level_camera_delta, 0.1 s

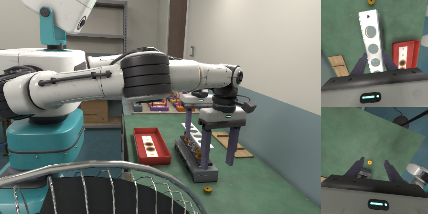R 186 336 643, 0 100 0, -93 0 -36, 77. L 162 357 914, 0 100 0, -98 0 -18, 55. Base. Camera 483, 1 26 97, 100 -5 0

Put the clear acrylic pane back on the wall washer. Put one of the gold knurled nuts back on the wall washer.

R500500500 L500513499500500500494 B500500500
